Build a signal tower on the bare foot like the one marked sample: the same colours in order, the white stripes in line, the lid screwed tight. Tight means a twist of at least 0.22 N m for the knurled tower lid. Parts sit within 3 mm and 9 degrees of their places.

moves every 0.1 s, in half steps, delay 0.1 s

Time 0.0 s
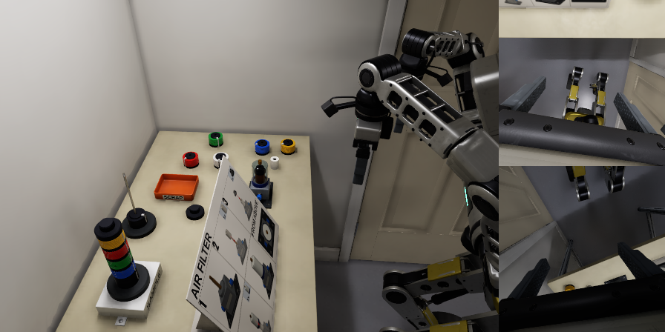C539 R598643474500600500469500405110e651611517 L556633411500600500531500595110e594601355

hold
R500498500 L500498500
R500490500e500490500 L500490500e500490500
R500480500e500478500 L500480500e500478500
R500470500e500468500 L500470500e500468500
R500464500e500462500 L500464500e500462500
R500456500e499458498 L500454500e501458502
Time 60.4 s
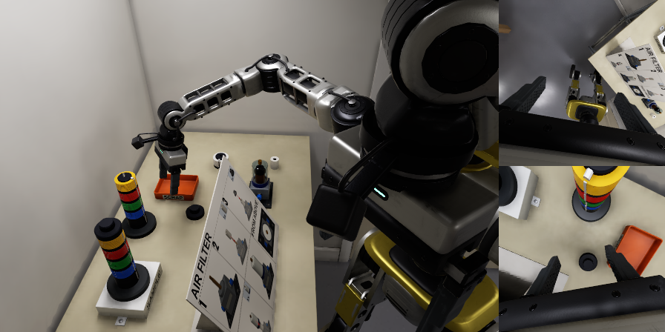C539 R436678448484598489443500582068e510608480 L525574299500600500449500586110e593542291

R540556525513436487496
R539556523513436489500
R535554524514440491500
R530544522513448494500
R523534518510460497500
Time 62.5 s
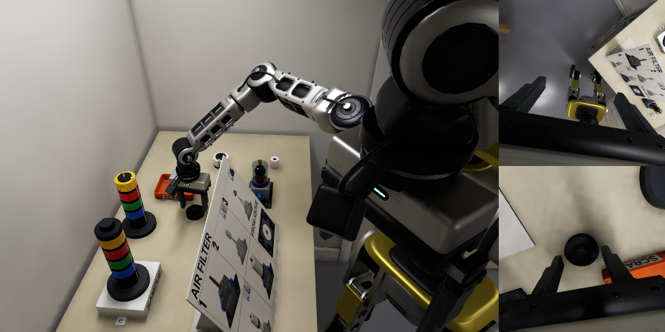C539 R449709456500600500403500523061e506613477 L525574299500600500449500586110e593542291

R500506500
R500504500
hold
hold
R500500500500500500460
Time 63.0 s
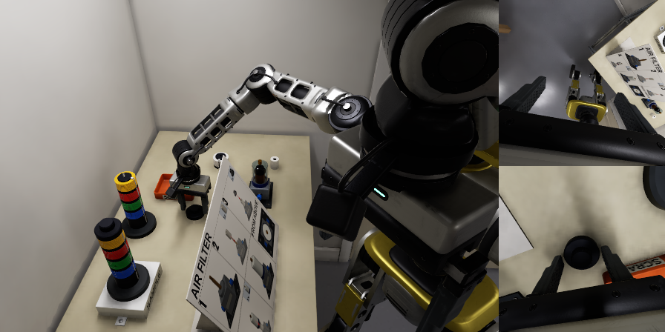C539 R449710455500600500403500523061e505614476 L525574299500600500449500586110e593542291

R500500500500500500460
R500500500500500500460
R500500500500500500469
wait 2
R500478500
R497456499500496500500
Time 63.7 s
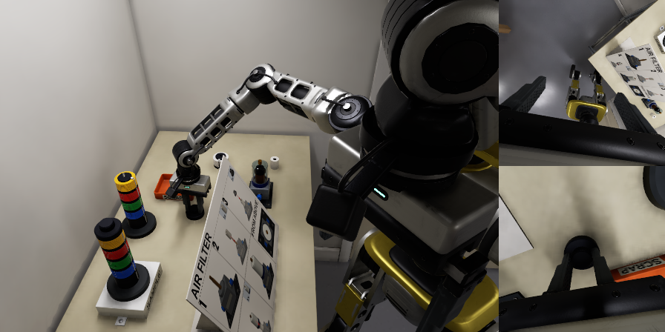C539 R449710455500600500403500523030e505614476 L525574299500600500449500586110e593542291

R491436497500486500500
R484422497500478500500
R475412493500468500500
R468410491502458499500
R463410489502452499500
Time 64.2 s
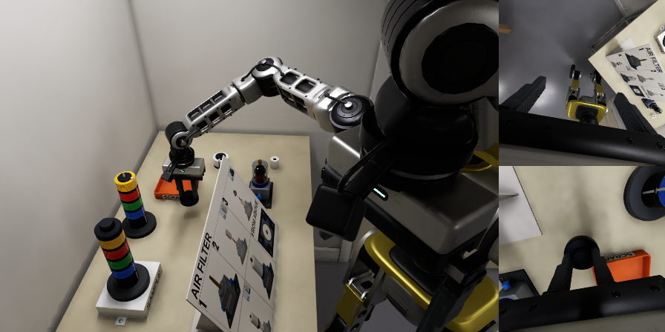C539 R447695455500600500401500511030e508610479 L525574299500600500449500586110e593542291

R462410487500450500500
R463410489500450500500
R461412490500452500500
R458422486499452498500
R451434486502450499500
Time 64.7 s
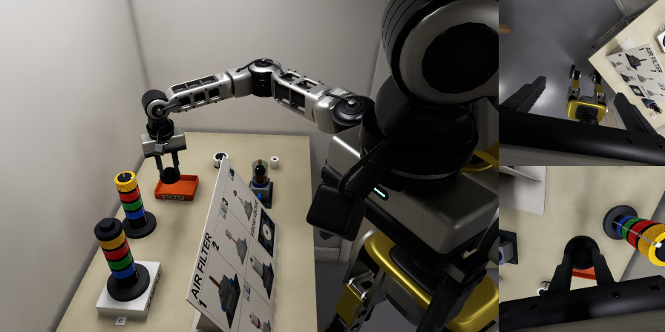C539 R436667451499600500408499461030e504610475 L525574299500600500449500586110e593542291

R444448484500450500500
R436460483500450500500e444490443
R428476479501450502500
R426488478501452502500
R435502481503460501500
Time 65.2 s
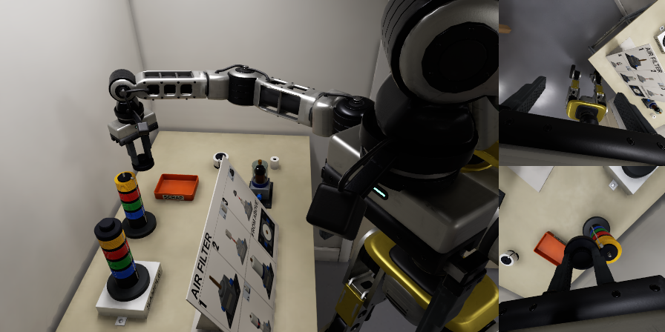C539 R419654447500600499436500423030e489608460 L525574299500600500449500586110e593542291

R447506486503470501500
R466506492501480502500
R484504497
hold
hold
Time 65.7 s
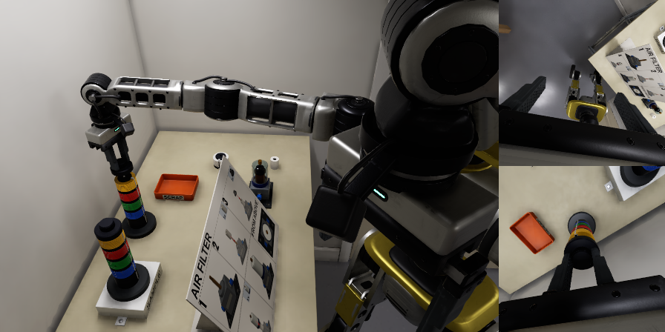C539 R408654443500600499457500410030e480606440 L525574299500600500449500586110e593542291

hold
R500502500500492500500
R500502500500482500500
R500502500500480500500
R500504500500480500500
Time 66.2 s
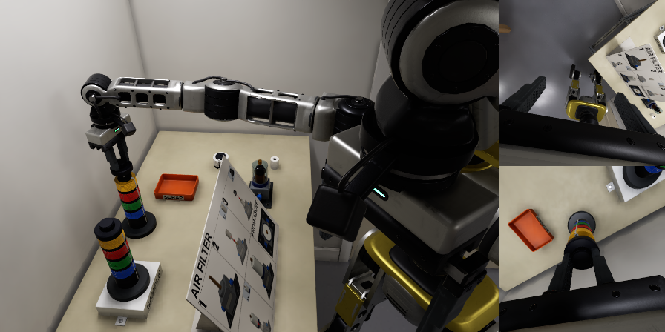C539 R408654443500600500463500407030e480606441 L525574299500600500449500586110e593542291

R500504500500482500500
R500506500500486500500
R500512500500492500500
R500516500500494500500
R500518500
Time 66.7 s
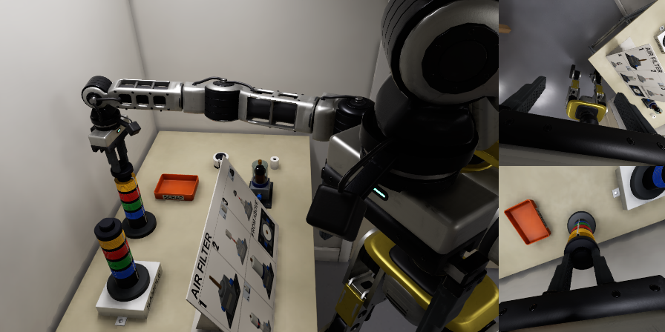C539 R408656443500600500476500403030e480607441 L525574299500600500449500586110e593542291

R500518500
R500516500
R500514500
hold
hold
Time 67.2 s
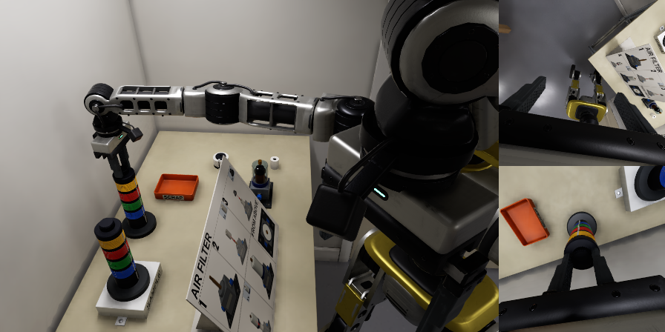C539 R408661443500600500478500402030e480609441 L525574299500600500449500586110e593542291

hold
R500508500500548500500
R500510500500598500500
R500510500500616500500
R500510500500618500500
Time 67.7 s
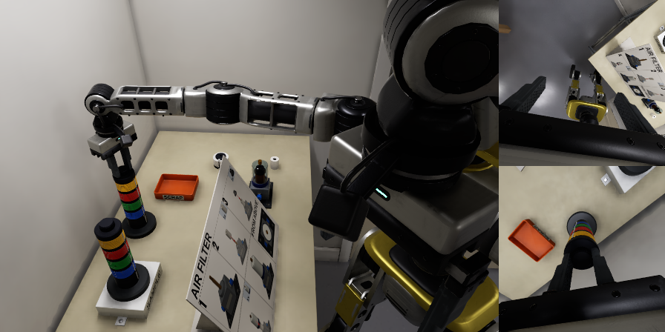C539 R408661443500600500436500423030e480609441 L525574299500600500449500586110e593542291

R500510500500620500500
R500510500500620500500
R500510500500618500500
R500510500500618500500
R500510500500618500500
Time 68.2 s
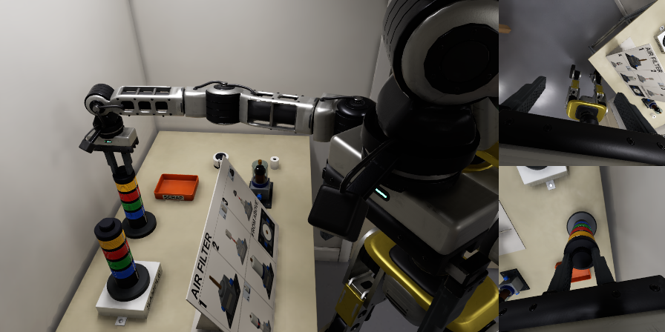C539 R408661443500600500403500523030e480609442 L525574299500600500449500586110e593542291

R500510500500620500500
R500510500500620500500
R500510500500618500500
R500510500500618500500
R500510500500618500500
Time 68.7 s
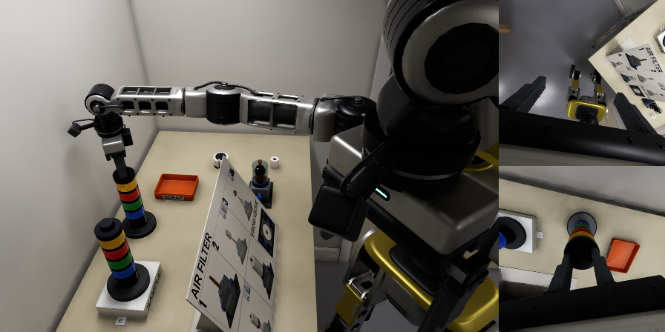C539 R408661443499600500477500597030e480610442 L525574299500600500449500586110e593542291

R500510500499618498500
R500510500499620498500
R500510500499620498500
R500510500500618500500
R500510500500618500500
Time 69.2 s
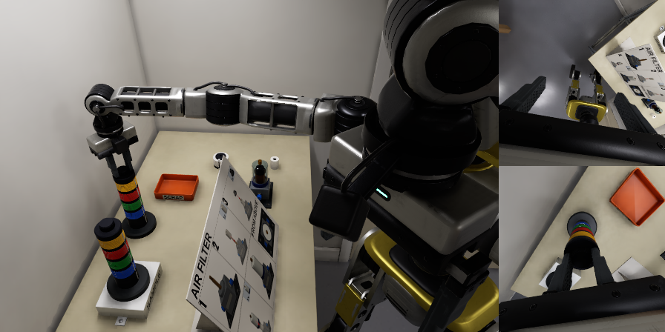C539 R408661443500600500577500563030e480610441 L525574299500600500449500586110e593542291

R500510500499618498500
R500510500498620501500
R500510500500620500500
R500510500499618498500
R500508500500618500500
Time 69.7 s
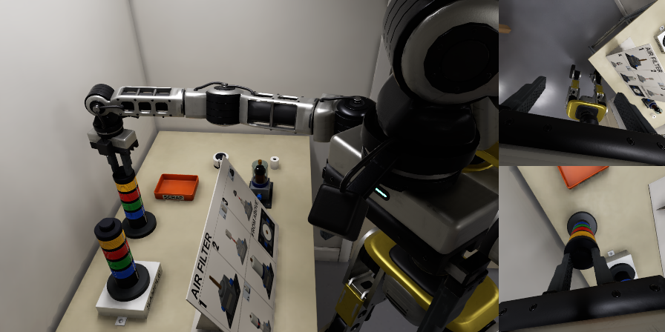C539 R408661443500600500591500459030e480610441 L525574299500600500449500586110e593542291

R500506500500618500500
R500502500500610500500
R500500500500570500500
R500500500500526500500
hold
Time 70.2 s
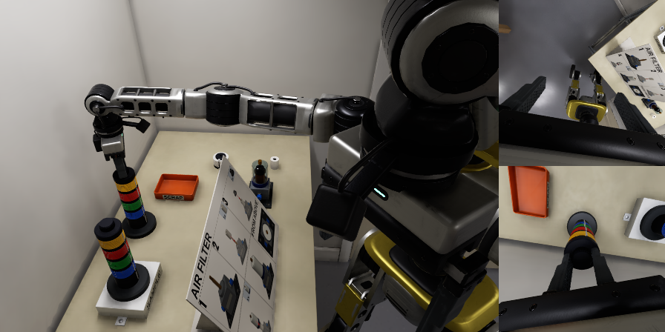C539 R408661443500600500528500404030e480610442 L525574299500600500449500586110e593542291

hold
R500502500500500500515
hold
R500500500
hold
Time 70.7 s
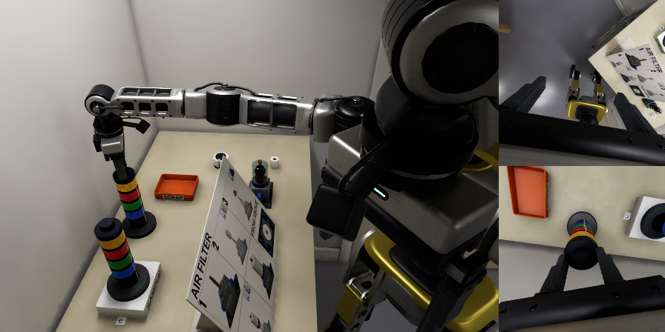C539 R408661443500600500528500404045e480610442 L525574299500600500449500586110e593542291

R500500500500492500519
R500502500500452500500
R500502500500406500500
R500502500500386500500
R500500500500382500500
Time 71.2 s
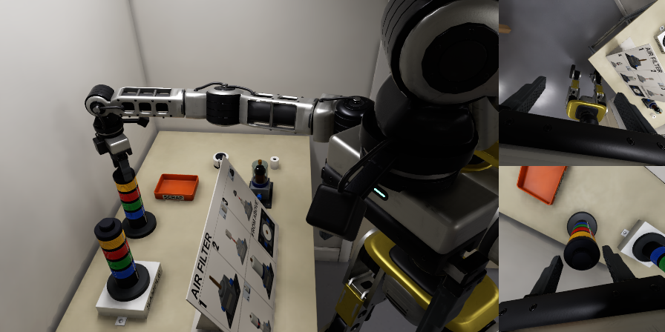C539 R408661443500600500560500420064e480610442 L525574299500600500449500586110e593542291

R500500500500382500500
R500500500500382500500
R498500501500382500500
R498500501500384500500
R499500498500384500500
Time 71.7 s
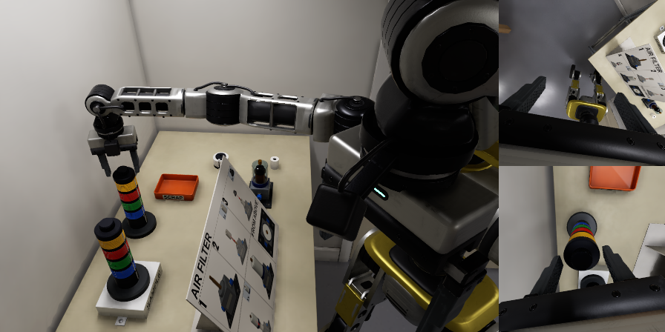C539 R408661443500600500595500530064e480610442 L525574299500600500449500586110e593542291

R500500500500382500500
R500500500500382500500
R500500500500382500500
R500500500500382500500
R500500500500382500500
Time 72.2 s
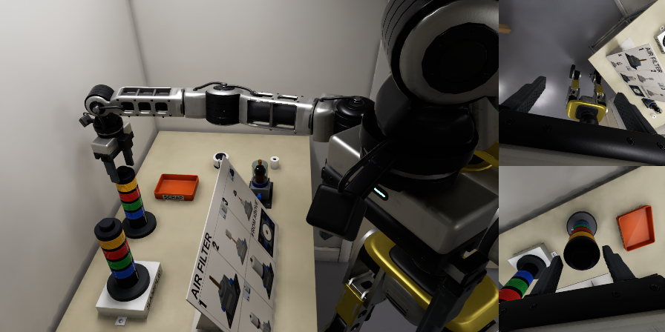C539 R408661443500600500515500599064e480610441 L525574299500600500449500586110e593542291

R500500500500382500500
R500500500500382500500
R500500500500384500500
R500500500500384500500
R500500500500382500500
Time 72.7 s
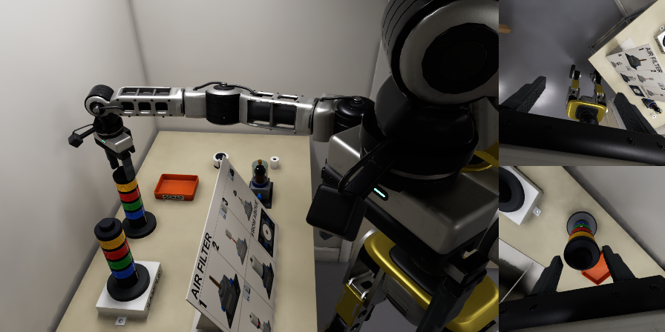C539 R408661443500600500418500557064e480610442 L525574299500600500449500586110e593542291

R500500500500382500500
R500500500500382500500
R500500500500382500500
R500500500499382498500
R500500500499384498500
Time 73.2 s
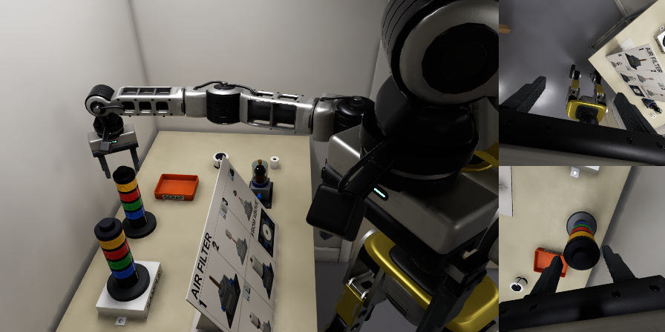C539 R408661443500600500408500461064e480609442 L525574299500600500449500586110e593542291

R499500498500384500500
R500500500500390500460
R501502502500432500460
R500500500500476500460
R500502500500496500469
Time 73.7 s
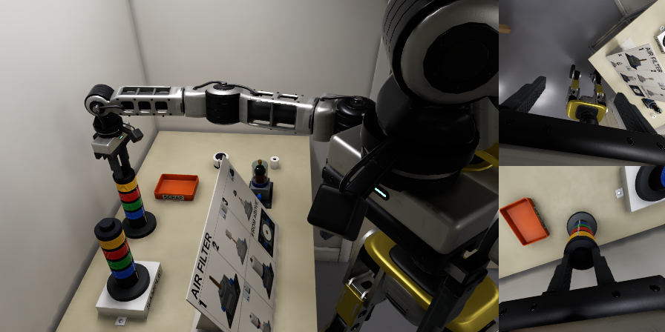C539 R408661443500600500480500402031e480609441 L525574299500600500449500586110e593542291

R500504500500508500500
R500508500500550500500
R500512500500594500500
R500512500500616500500
R500514500499620498500
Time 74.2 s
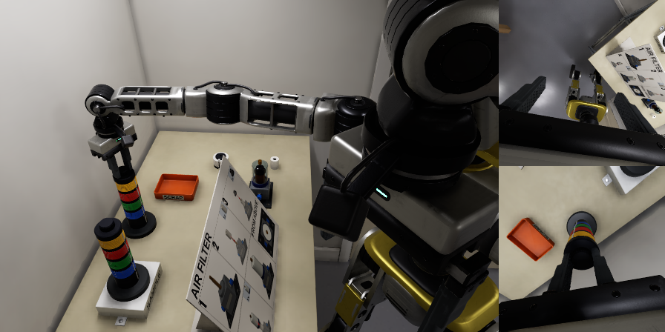C539 R408661443499600500438500421031e480609442 L525574299500600500449500586110e593542291

R500512500499620498500
R500512500500618500500
R500512500500618500500
R500512500499620498500
R500512500499620498500
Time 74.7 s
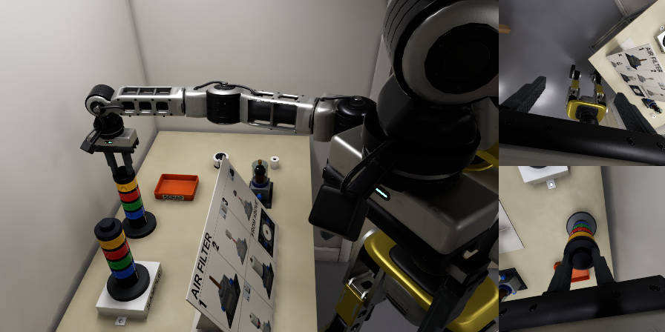C539 R408661443499600500400499509031e480610442 L525574299500600500449500586110e593542291

R500512500500620500500
R500512500500620500500
R500512500499620498500
R500512500499620498500
R500512500500620500500
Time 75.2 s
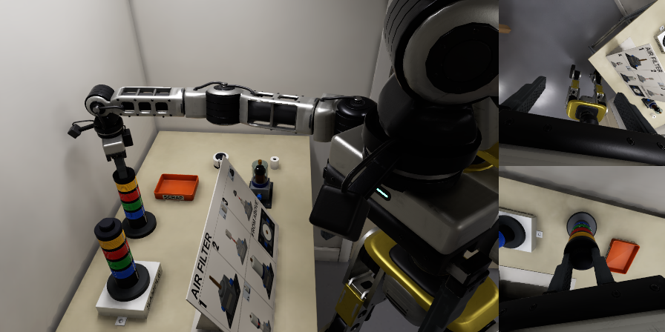C539 R408661443500600500476500597031e480610441 L525574299500600500449500586110e593542291

R500512500500620500500
R500512500499620498500
R500512500499618498500
R500512500500618500500
R500512500500620500500
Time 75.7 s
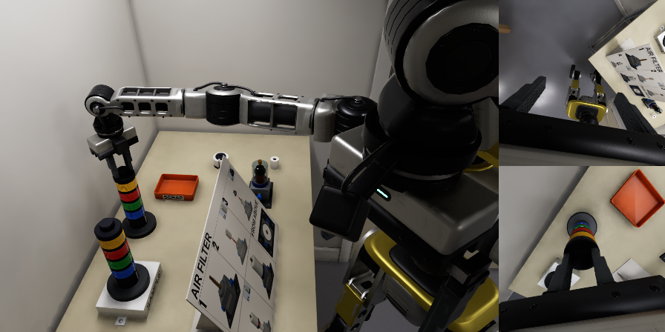C539 R408661443500600500568500573031e480610441 L525574299500600500449500586110e593542291

R500512500499620498500
R500512500499620498500
R500512500500620500500
R500512500500620500500
R500510500500620500500
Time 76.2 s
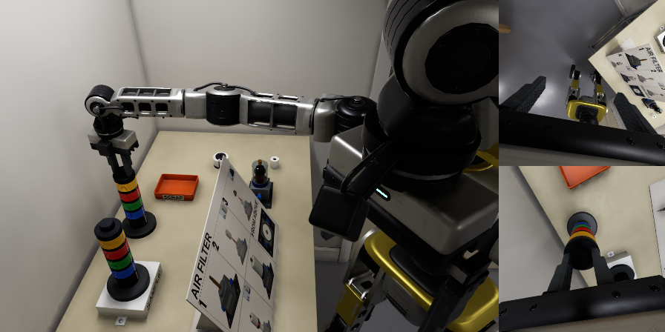C539 R408661443500600500592500460031e480610441 L525574299500600500449500586110e593542291

R500508500500620500500
R500504500500610500500
R500502500500570500500
hold
R500502500500506500500
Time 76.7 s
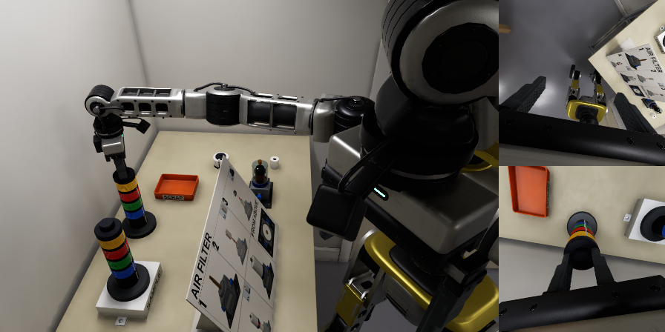C539 R408661443500600500530500404031e480610442 L525574299500600500449500586110e593542291

hold
hold
R500502500500500500515
hold
hold
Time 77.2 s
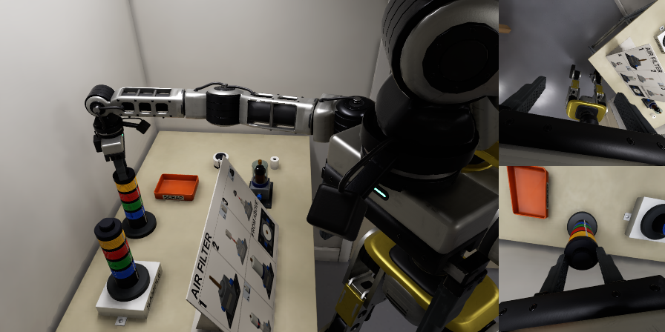C539 R408661443500600500529500404045e480610442 L525574299500600500449500586110e593542291

hold
R500502500500492500518
R500502500500450500500
R498500501500406500500
R498498501500388500500
